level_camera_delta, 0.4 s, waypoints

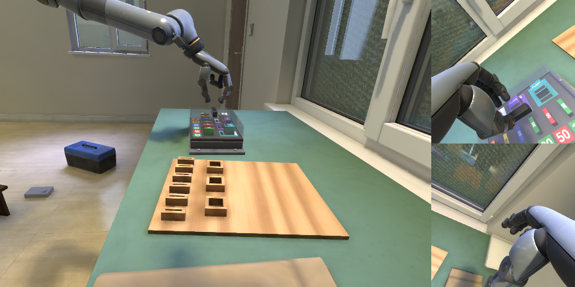R 64 -314 254, 0 100 0, 99 0 -13, 96, tips 17 -13 122, 29 106 124, 6 107 125, -18 107 121. L 3 139 740, 2 100 0, -99 2 -10, 23, tips 16 -27 123, 25 -67 124, 6 -67 125, -13 -42 59. Camera 1054, 2 36 93, 100 -5 0

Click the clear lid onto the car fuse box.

R500500500500500500500 L499425499500500500540t500520500i502481500m500480500r500502508
